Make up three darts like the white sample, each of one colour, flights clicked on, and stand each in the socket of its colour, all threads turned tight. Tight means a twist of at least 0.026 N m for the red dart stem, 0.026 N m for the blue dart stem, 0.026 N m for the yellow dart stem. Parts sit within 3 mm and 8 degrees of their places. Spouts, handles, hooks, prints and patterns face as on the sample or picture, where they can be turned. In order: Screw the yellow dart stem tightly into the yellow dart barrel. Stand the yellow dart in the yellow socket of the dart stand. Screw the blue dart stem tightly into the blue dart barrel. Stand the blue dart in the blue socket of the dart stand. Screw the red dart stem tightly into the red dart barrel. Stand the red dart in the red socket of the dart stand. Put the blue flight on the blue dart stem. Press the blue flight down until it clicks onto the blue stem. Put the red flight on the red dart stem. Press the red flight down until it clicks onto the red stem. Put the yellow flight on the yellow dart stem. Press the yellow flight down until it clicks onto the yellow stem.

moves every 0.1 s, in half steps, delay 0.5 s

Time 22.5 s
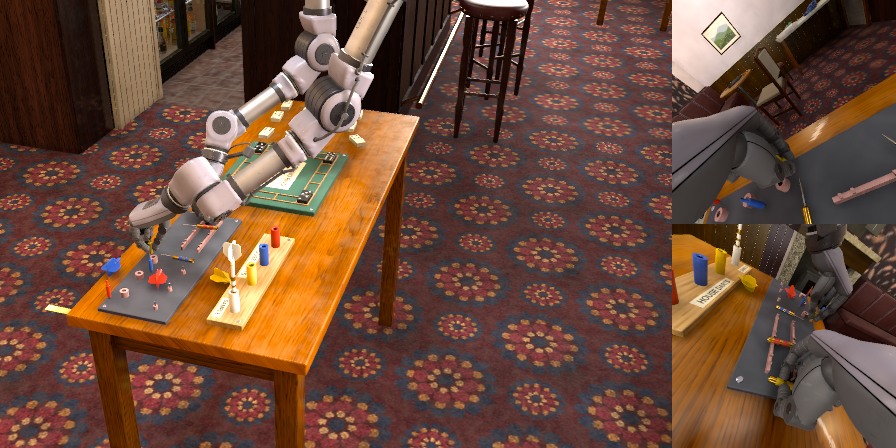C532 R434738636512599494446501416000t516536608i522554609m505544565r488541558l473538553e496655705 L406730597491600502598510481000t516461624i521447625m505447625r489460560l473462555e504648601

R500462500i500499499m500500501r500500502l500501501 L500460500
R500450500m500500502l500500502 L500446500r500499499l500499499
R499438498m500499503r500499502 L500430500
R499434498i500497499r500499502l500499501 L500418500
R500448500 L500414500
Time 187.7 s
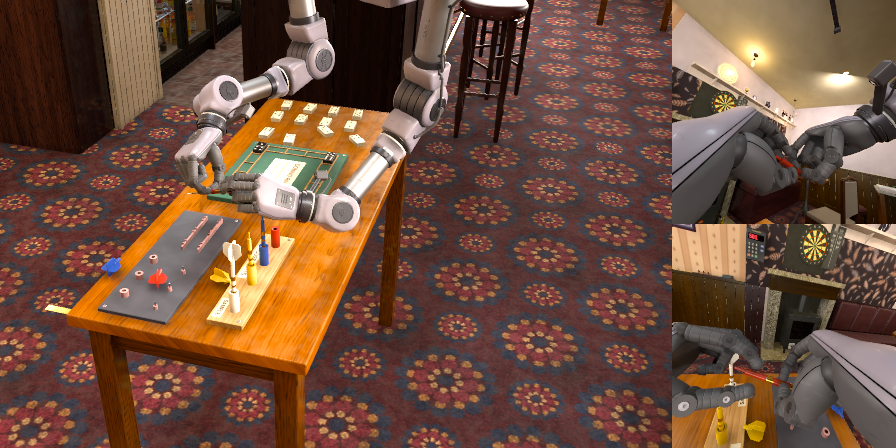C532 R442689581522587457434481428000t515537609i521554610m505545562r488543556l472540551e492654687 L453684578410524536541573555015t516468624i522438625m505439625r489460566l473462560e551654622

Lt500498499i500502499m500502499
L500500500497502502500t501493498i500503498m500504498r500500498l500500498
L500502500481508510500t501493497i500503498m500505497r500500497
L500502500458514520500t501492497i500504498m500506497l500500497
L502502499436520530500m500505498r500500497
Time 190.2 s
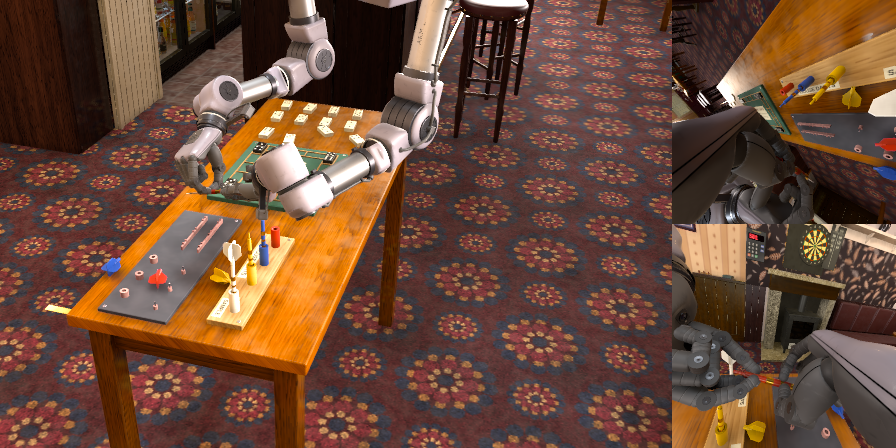C532 R442690581522587457434481428000t515537609i521553610m505545562r488543556l472540551e492654686 L452685577415533541448439441000t515461624i521450625m505447626r488458556l472460551e542653592

L502498506412526534500
L502498503422522530500
L501500502442516524500
L501500502467508515500
hold
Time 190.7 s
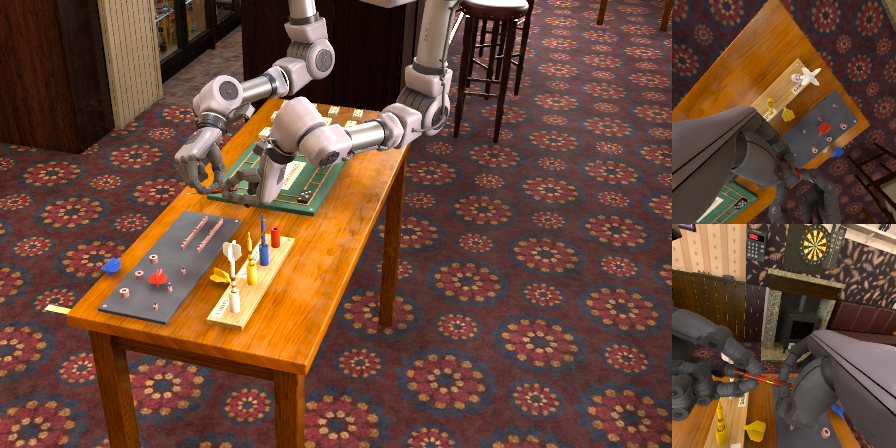C532 R442689581522587457434481428000t515537609i521553610m505545562r488543556l472540551e492654686 L452684577413536534472407524000t515460624i521449625m505447626r488458556l472460551e552655616

L500502500499498503500
hold
Lt500490497i500504499m500507496r500499500
Lt500492498i500503499m500506497
L502500499t500497499i500501499m500502499r500499500
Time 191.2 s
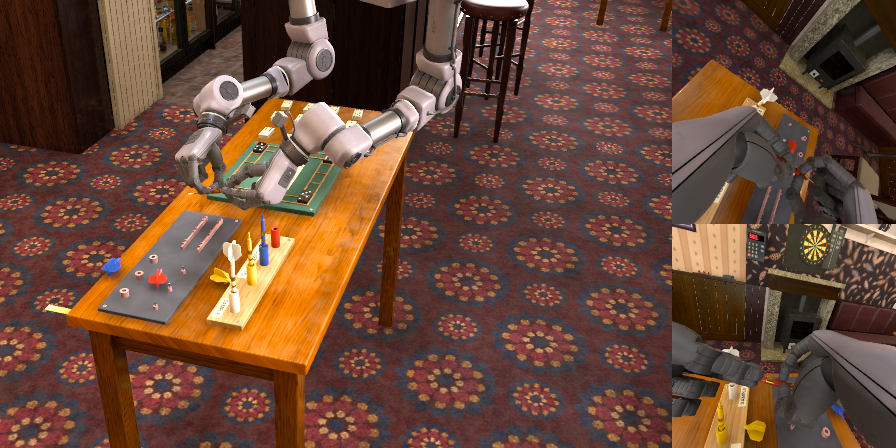C532 R442689581522587457434481428000t515537609i521553610m505545562r488543556l472540551e492654686 L452684578411534529500435576000t516460624i521449625m505447626r488458556l472460551e560651634

L504500499t500500499i500500499m500499500r500501500
L504498499t500500499i500499500
L506498498t500501500i500499500m500499500
L508498497t500501500i500499500
L508500497t500503500i500497499m500498499
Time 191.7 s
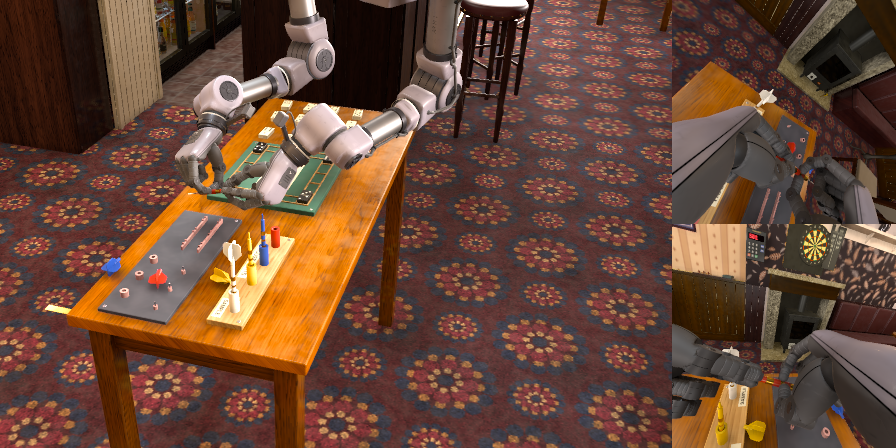C532 R442689581522587457434481428000t515537609i521553610m505545562r488543556l472540551e492654687 L452684578410534527500437578000t515461624i521449626m505447626r488457556l472460551e560651635

L506500498t500506500i501491499m500493499r500501503l500501502
L504500499504500499500t500508501i501486500m500491499r500501505l500501504
L502500499525494491500t500505501i501490500m500494500r500501505l500501504
L498498497547484481500t500502500i500497500m500498500r500501506l500501505
L495498496571476470500i500502500r500501505l500501504
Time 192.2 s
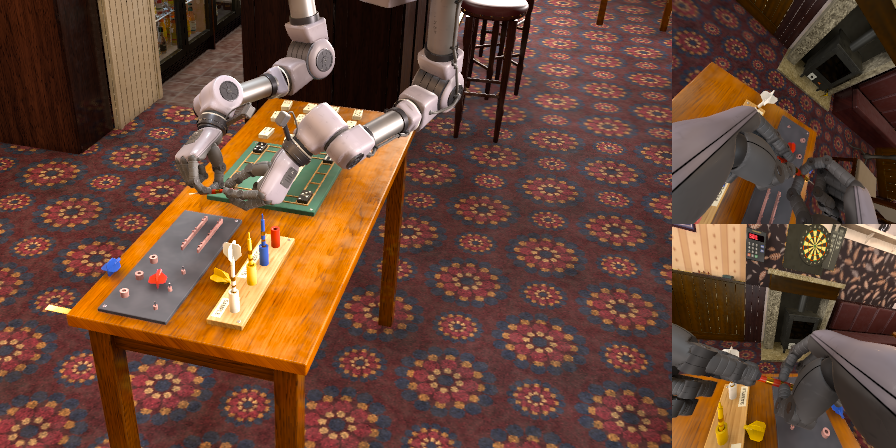C532 R442689581522587457434481428000t515537609i521553610m505545562r488543556l472540551e492654686 L453683577410533528500437577002t515463624i521447626m505444626r488458556l472460551e561651634

L495502496587472462500r500500504l500501504
L497502495595470459500r500500502
L497500495596470461500
L498502497598470460500
L499502496598472460500
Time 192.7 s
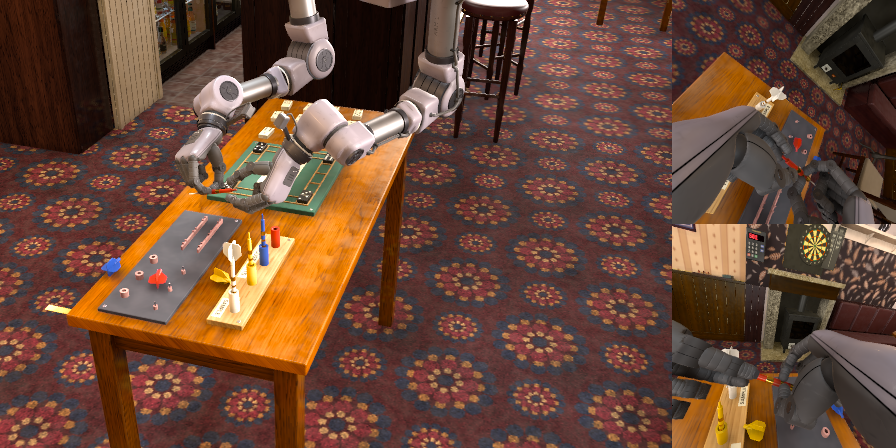C532 R442690581522587457434481428000t515537609i521553610m505545562r488543556l472540551e492654687 L455684577410534529494427568020t515470625i522434625m505436625r489459561l473461555e560653630

L499502498598472460500
L499502498596470461500
L500504500597470462500
L500504500597470462500
L501504502596468463500
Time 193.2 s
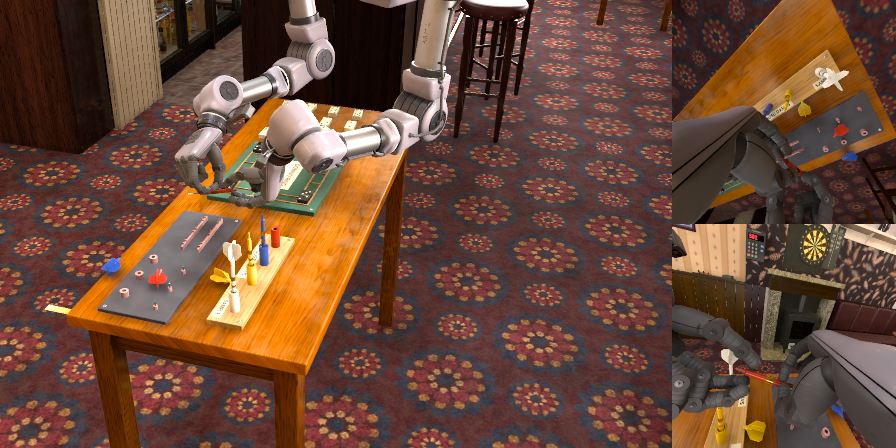C532 R442689581522587457434481428000t515537609i521553610m505545562r488543556l472540551e492654687 L454684577414538535454413481018t515469624i522437625m505436625r489460566l473462560e547655603

L499504503595468462500
L501506504595468462500
L501504504595468462500
L502502506595468462500
L500502507593468463500
